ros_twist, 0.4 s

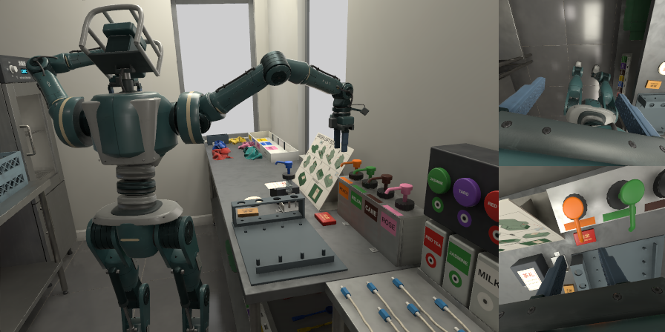R 164 -739 302, 0 0 -100, -97 -25 0, 50. L 322 144 488, 0 0 -100, 0 -100 0, 110. Base. Camera -1062 -490 595, 96 8 -28, 7 -100 -5

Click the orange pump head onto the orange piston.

right_twist: {linear: {x: -0.029, y: 0.103, z: 0.036}, angular: {x: 0.00, y: 0.00, z: 0.00}}
right_gripper: {position: 0.050}
left_twist: {linear: {x: 0.000, y: 0.000, z: 0.000}, angular: {x: 0.00, y: 0.00, z: 0.00}}
left_gripper: {position: 0.110}
cmd_vel: {linear: {x: 0.000, y: 0.000}, angular: {z: 0.000}}
